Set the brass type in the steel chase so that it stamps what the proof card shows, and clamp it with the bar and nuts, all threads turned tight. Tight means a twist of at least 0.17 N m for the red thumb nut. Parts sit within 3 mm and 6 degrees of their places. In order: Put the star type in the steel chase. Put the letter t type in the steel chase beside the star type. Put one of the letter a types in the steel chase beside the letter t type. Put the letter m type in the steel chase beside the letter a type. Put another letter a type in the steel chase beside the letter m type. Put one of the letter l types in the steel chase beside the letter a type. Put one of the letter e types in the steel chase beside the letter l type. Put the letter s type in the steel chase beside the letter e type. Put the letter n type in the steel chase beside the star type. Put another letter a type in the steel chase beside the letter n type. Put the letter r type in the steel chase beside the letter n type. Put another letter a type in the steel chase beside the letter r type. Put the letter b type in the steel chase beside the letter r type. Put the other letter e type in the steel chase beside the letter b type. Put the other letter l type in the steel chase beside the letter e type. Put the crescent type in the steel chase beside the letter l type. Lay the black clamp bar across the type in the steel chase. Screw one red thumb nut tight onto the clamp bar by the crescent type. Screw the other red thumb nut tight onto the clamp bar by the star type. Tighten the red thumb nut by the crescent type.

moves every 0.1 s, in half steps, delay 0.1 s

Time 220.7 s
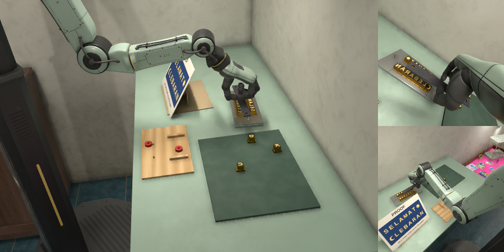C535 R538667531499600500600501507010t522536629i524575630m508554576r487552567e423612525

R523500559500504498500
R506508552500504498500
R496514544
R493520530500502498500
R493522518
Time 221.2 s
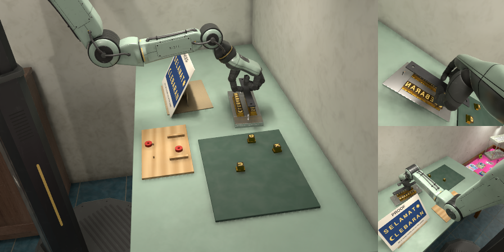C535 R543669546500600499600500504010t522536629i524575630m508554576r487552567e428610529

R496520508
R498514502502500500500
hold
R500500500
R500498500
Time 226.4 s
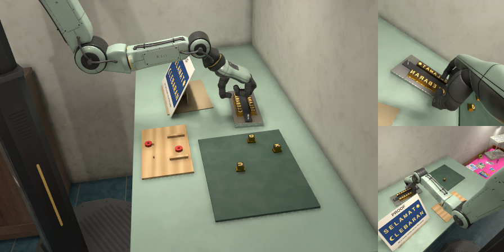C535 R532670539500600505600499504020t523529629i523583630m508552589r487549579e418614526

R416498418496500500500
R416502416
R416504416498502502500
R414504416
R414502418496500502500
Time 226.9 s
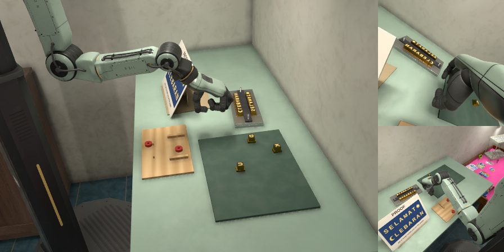C535 R509670516501600503600499504020t523529629i523583630m508552589r487549579e396617524

R416504418496500502500
R420510420
R427514428
R437520439496502502500
R452526454
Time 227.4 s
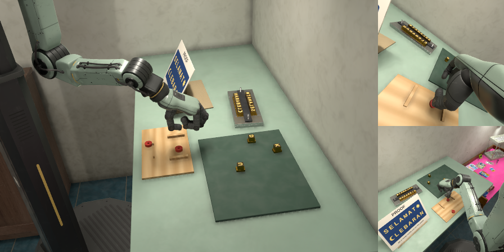C535 R488671494501600502600498503020t523529629i523583630m508552589r487549579e383617529

R464532466
R479532479
R492526492
R498514498
hold
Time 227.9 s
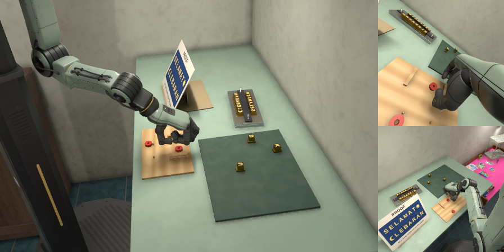C535 R482679487501600500600499503020t523529629i523583630m508552589r487549579e382616532

hold
R500500500
R500502502
R502508508
R499516514
R499524512
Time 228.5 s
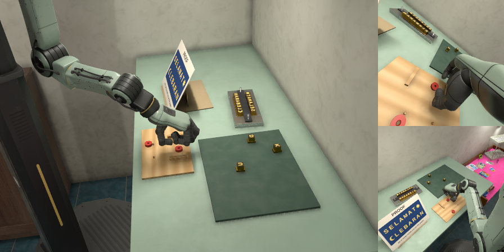C535 R482680489501600500600499503020t523529629i523583630m508552589r487549579e381616532

R500526508
R500522504
R500516502t500502500i500499500
R500510500t500505500i501495500
R500506500t500509500i501492501
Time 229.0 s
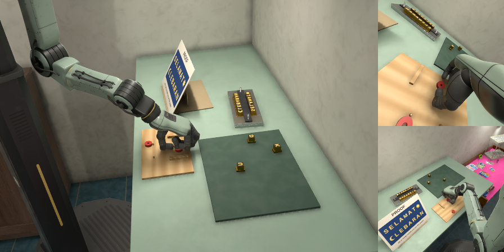C535 R482686490501600500600499503018t523530629i523583630m508552589r487549579e381616532

Rt500508500
Rt500500499i500499499
Rt500501498i500498497m500500497r500500497
Rt500504497i501495496m500500496r500500496
Rt500506498i501494498
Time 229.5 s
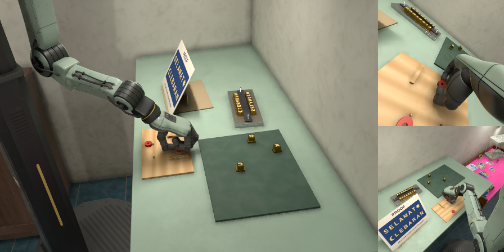C535 R482687490501600500600499503009t522536628i524576629m508552588r487549578e381616532

Rm500500496r500500497
R500498500t501506498i501494498m500500496r500500497
R500484500i501493498m500500496r500500497
R502468502m500500496r500501497
R516450509500500502500t500504499i501495499m500500496r500501497
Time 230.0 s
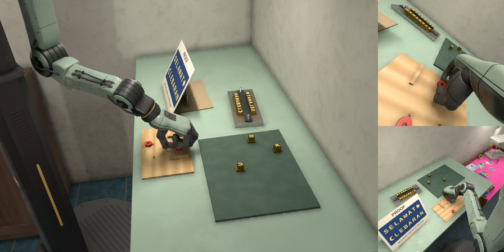C535 R482684490501600500600499503008t523537628i524575630m508552581r487549573e381616532

R535442520t499502500i500497499r500501497
R562448533500500502500t499502499m500501498r500501498
R588460544500500504500t500503499i501496498r500501498
R602472551t500504498m500501498r500501498
R606484555502500502500t501505498i501495498r500501499
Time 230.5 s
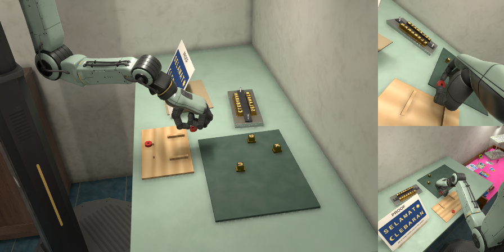C535 R497671499498600499600502503008t522537629i524575630m508553577r487551569e387617527

R605494557502500504500t501506497i501495497m500501499r500501499
R604496555t501507497i501494497
R604498555500498502500
R598502553500498502500i501493497
R588506546502500502500
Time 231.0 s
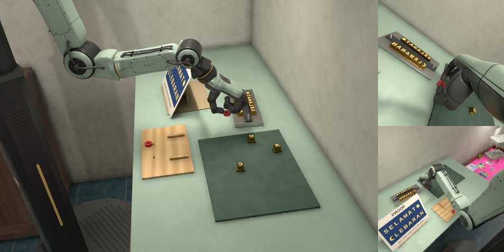C535 R526670515494600499600506503009t523537628i524575630m508554576r487552567e411615521

R574510538
R557516529
R541522522500500500500
R523524511
R508522502
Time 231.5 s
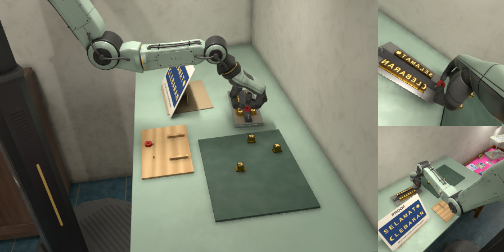C535 R542674525491600500600509503009t523537628i524575630m508554576r487552567e430609523

R498514498
R498504498t500505499i501495498
Rt499503499i500497498
Rm500500501r500500501
Rm500499502r500499502
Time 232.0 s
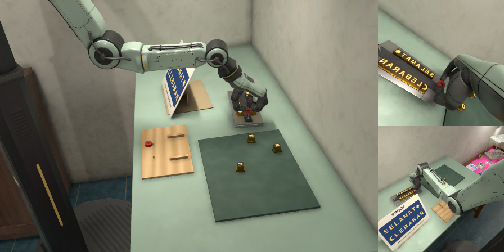C535 R543677525492600500600508503009t523537629i524575630m508554576r487552567e432609523

R498504498
R498508498
R498508500
R500506500
hold
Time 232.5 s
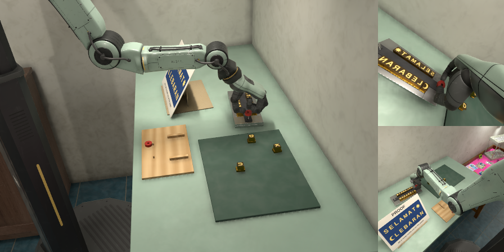C535 R542678524492600500600508503008t522537629i524575630m508553578r487551569e431609523

R500502498
hold
R498500502
hold
R500502502
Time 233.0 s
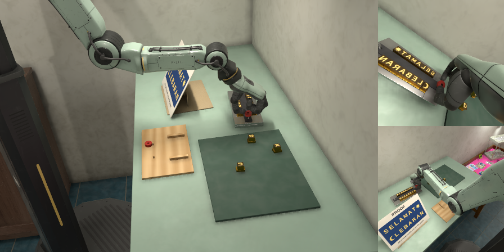C535 R542679524492600500600508503008t522537629i524575630m508553578r487551569e431609523

R502502500
hold
R502500500
R500502498
R500502498
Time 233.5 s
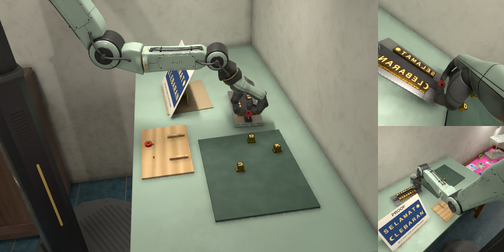C535 R543679524492600500600508503009t522536629i524575630m508553578r487551569e432609523

R498506500500500498500
R498508502500500494500
R498510500500500492500
R498508500500500492500
R498508500500500492500t501504499m500500501
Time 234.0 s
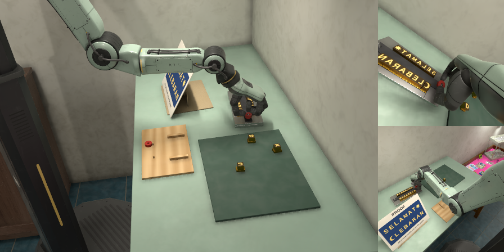C535 R542681524496600500600504503008t522537629i524575630m508553578r487551569e430610523

R498506500500500494500i501496499m500501500
Rt501503499
R500504500t501503499m500500499
Rt500504498i500495498m500500499r500501499
Rt500505498i500495498
Rt501506498i501494498m500500499
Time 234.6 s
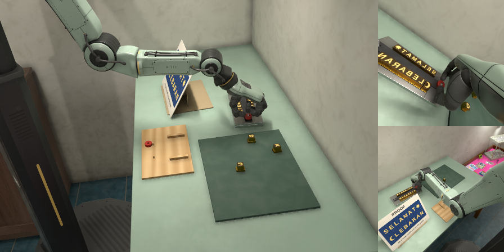C535 R542681524500600500600500503008t523537628i524575630m508554578r487551569e428610523

R500504498t501505498i501495498r500500499
R506504490t500502499i500498499r500499500
R513504483t500501500i500499500m500500501r500500501
R512502491r500500501
R510504504i500501501
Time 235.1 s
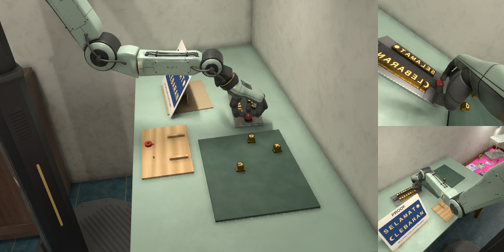C535 R543681523500600500600500503009t525535628i524574629m508554577r487551568e429610522

R507504512t498502499
R507504516
R509504520t500503499
R509504520
R497504514t502504499
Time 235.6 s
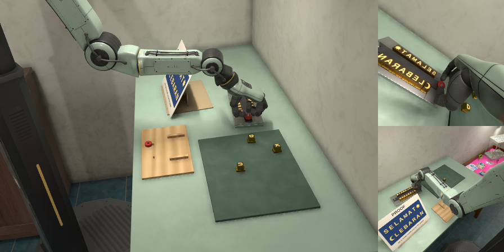C535 R543682525499600500600501503010t521535629i524574630m508554578r487551569e429610523

R482500505t501505498
R482500495t501503499
R495498486t500499500i500501500m500499505r500498504
R499500480i500499499
R499502478i500497498
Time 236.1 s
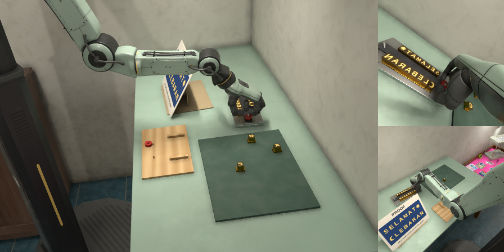C535 R541682526500600500600500503008t523539628i524578631m508553579r487551570e426611523

R495502478r500500501
R495500482i500495498
R509502488
R522502497i500494498
R518500505i500496499
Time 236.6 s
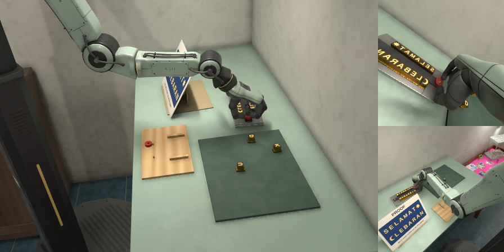C535 R542682522500600500600500503008t522537628i524576630m508553583r487549573e428610522

R507500512i499500501
R505500518t501504499i499502501
R505502522
R507502524t504505498
R507502520i500501500
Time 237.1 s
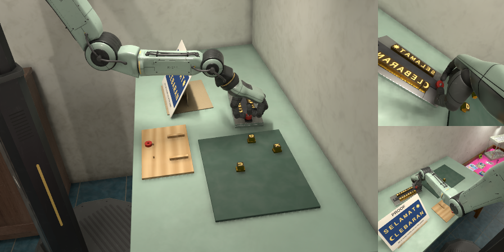C535 R543682524500600500600500503010t520535629i524574630m508553583r487549573e429610523

R495502512t504506498
R482502503t502506498
R482500495t500502499r500500501
R495498488t499498500m500500503r500499503
R499500482t498497501m500500504r500499503
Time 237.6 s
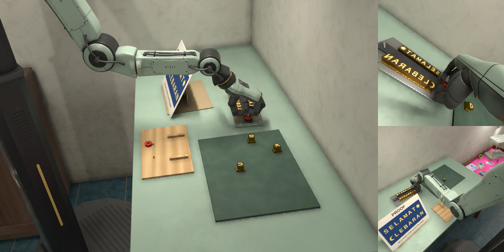C535 R541682527500600500600500503006t524540628i524577631m508553583r487550573e426611524

R499502478i500497499
R495502478i500496499r500500501
R495502480i500495498
R509502488
R522502497i501494498
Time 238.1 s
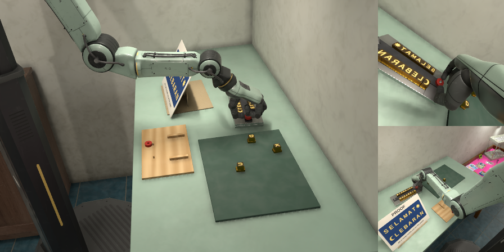C535 R541682522500600500600500503009t522537629i523578631m508553586r487549576e426611522

R518500507
R507500512i500500501
R503502516t502504499i500502501
R505502520
R507502522t504505498
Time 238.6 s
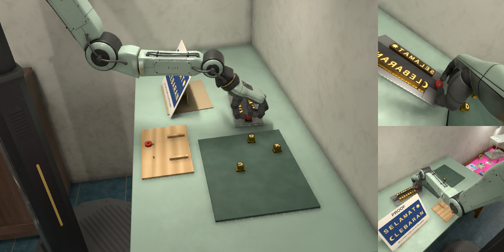C535 R543682523500600500600500503010t520534630i524574630m508553586r487549576e429610522

R505502522
R493502514t503506497
R480502503
R482500493t500501500m500500501r500500501
R495498486500500498500t499498501m500500502r500500502
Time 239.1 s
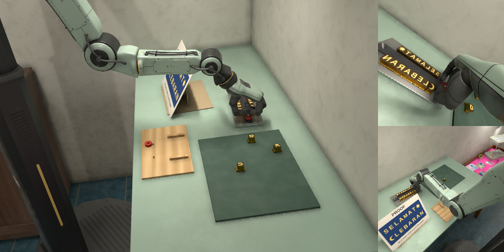C535 R541682527500600500600500503005t524539627i524575630m508553586r487549576e426611524

R499500480
R499502478t499498501
R495502478i499496498
R493500482
R501502488i500495499
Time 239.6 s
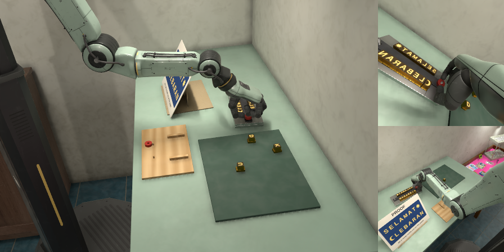C535 R542682523501600500600499503009t523537629i523578631m508553588r487549578e426611522

R508504496
R508502498i500495499
hold
hold
Ri499500500
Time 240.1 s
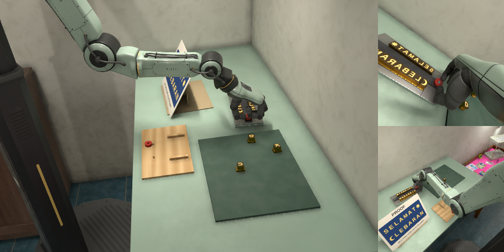C535 R543682521500600500600500503007t523537629i524573630m508553588r487549578e428610522

hold
R506500500i499501500
R514500503
R510500508i500501500
R505500514i500501500
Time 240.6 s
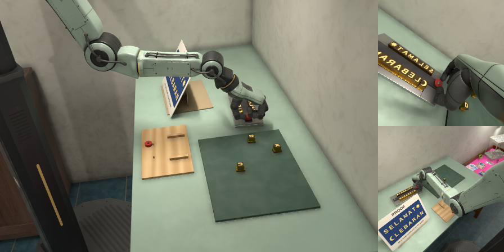C535 R543682522500600500600500503009t522535630i524574630m508553588r487549578e429610522

R505502518t501503498i500501500
R505502520t502504498
R507502522
R507500520t503505498
R495500512
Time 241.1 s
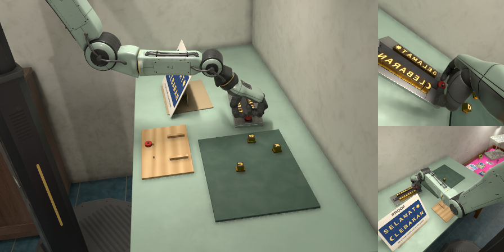C535 R543682525500600500600500503010t521534629i524575630m508553588r487549578e429610523

R482500503t502506497
R482500495t501502499
R493498488t499499501m500500501r500500501
R499500480t499497502
R499502478
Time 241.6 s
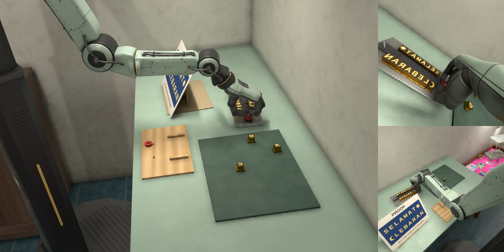C535 R541682526501600500600499503007t523539627i524578631m508553589r487549579e426611523

R495502478i500496498
R495502482i500496499
R509504488i500495499
R520504497
R518500507i500497499
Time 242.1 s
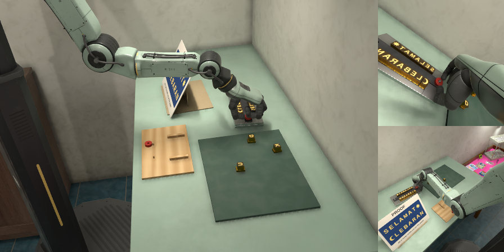C535 R542682522501600500600499503009t523537629i524576630m508553589r487549579e427611522

R507498514i500501500
R503500518t501504498
R503502520
R507502522t503505498
R507502520
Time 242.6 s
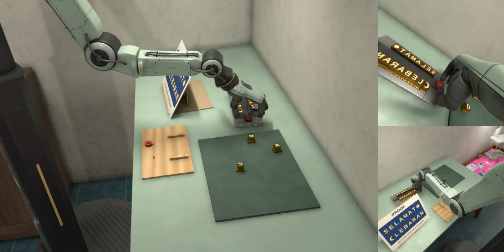C535 R543682524500600500600500503010t521534629i524575630m508553589r487549579e429610523

R495500512t503506498
R480500503i500501500
R482500493
R495498486t499499500
R499500482t499497501
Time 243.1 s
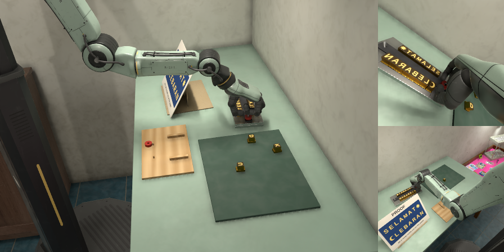C535 R541682527501600500600499503006t524540628i524577631m508553589r487549579e426611524

R499502480i500497499
R495502480i500496499
R495502482i500495499
R509502488
R522504497i500495499
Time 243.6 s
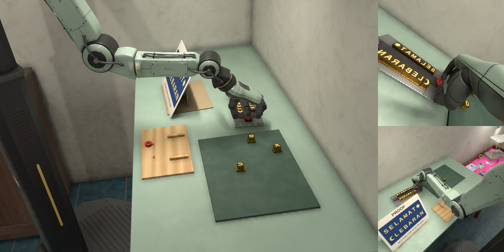C535 R541682522501600500600499503010t523537629i523578631m508553589r487549579e426611522

R518502505i500497499
R507500512i500501500
R503502518t501504499
R505502520
R507502522t503505498
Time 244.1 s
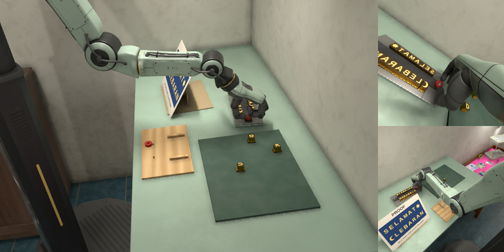C535 R543682523500600500600500503010t520534630i524575630m508553589r487549579e429610522

R505502520
R493502514t503506497
R480502503t502506498
R482500493t500501500
R495498486t499498501
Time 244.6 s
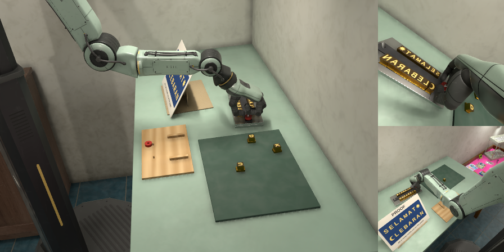C535 R541683527500600500600500503006t523539627i524575630m508553589r487549579e426611524

R499500480
R499502478
R495502480
R495500482i500496498
R501502488i500495498
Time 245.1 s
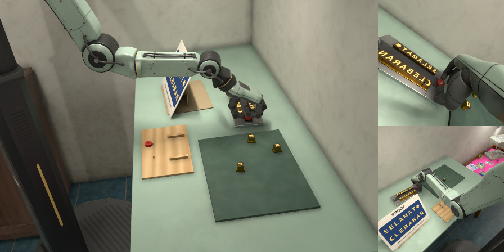C535 R542682523501600500600499503009t523537628i523578631m508553589r487549579e426611522

R508504496
R508502498i500495499
hold
hold
Ri500500501
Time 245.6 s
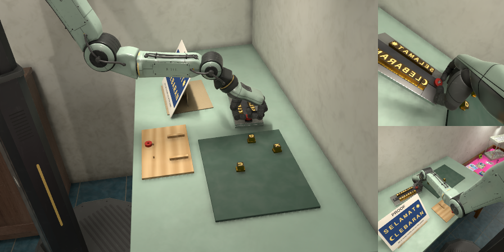C535 R543683521500600500600500503007t523537629i524573630m508553589r487549579e428610522

hold
R508500500i500501500
R514500503
R510500508t500501500i500502500
R505500514
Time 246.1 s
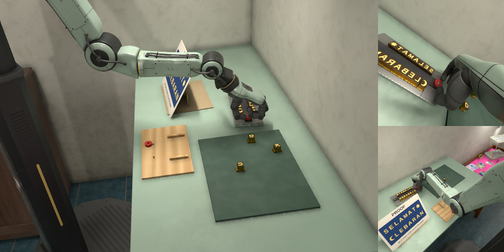C535 R543682522500600500600500503009t522535629i524574630m508553589r487549579e429610522

R505502518t501503499
R505502522
R507502522t503504498
R507502520
R495502512t503505497
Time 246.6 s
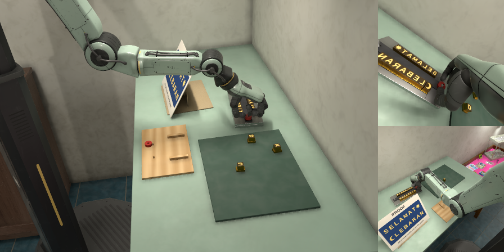C535 R543682525500600500600500503011t520534630i524575630m508553589r487549579e429610523

R482502503t502506497
R482500495t501502499
R493498488t500499501
R499500482t499498502
R499502478
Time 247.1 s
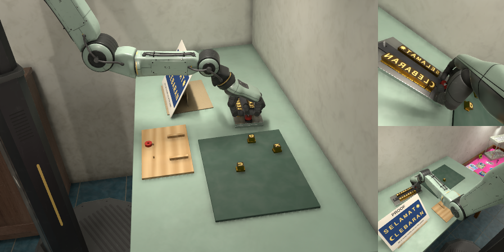C535 R541682526501600500600499503007t523539627i524578631m508553589r487549579e426611523

R495502478i499496499
R495502482
R509502488i500495499
R522502497
R518502507i500497499
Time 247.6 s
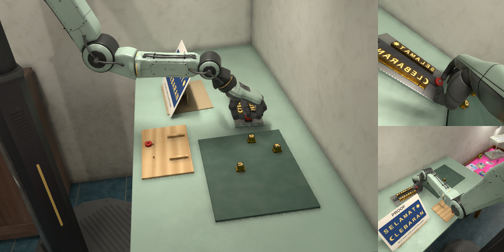C535 R542682522501600500600499503008t522537629i523576631m508553589r487549579e427611522

R507500514i500501500
R503502518
R503502520t503504498
R507502522t503505498
R507502520t503505498
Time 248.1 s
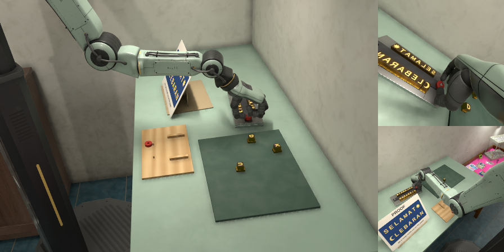C535 R543682524500600500600500503011t520534630i524575630m508553589r487549579e429610523

R493502512t503506497
R480502503
R482500493t500502499
R495498486t499498501
R499500482
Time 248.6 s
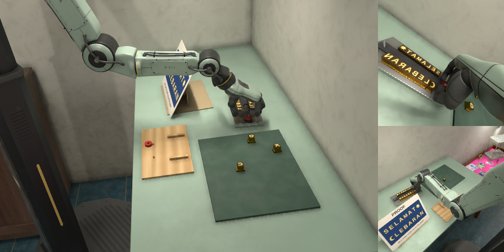C535 R541683527501600500600499503006t524540627i524577631m508553589r487549579e426611524

R499502480t499498501
R495502478
R495502482i500496498
R509502488i500495498
R520502497
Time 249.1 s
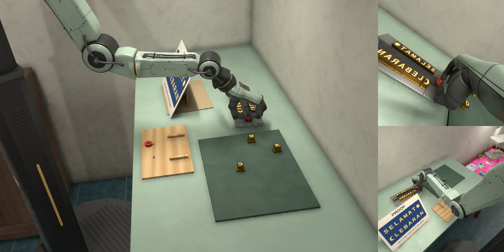C535 R541682522501600500600499503009t522537629i523578631m508553589r487549579e426611522

R518500507
R507500514i500501501
R503502518t501504499
R505502520t503504499
R507502522t503504498i500501500
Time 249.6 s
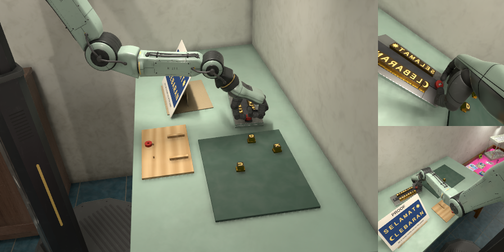C535 R543682523500600500600500503010t520534630i524575630m508553589r487549579e429610522

R507502520t504505498
R493502512t503506498
R480502503t502506498
R482502495t500502499
R495498488t499498500
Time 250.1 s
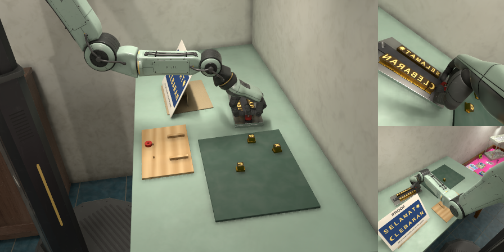C535 R542683527500600500600500503006t524539628i524575630m508553589r487549579e426611524

R499500482
R499502478t499498501
R495502478i500496499
R495500480
R501502488i500495499
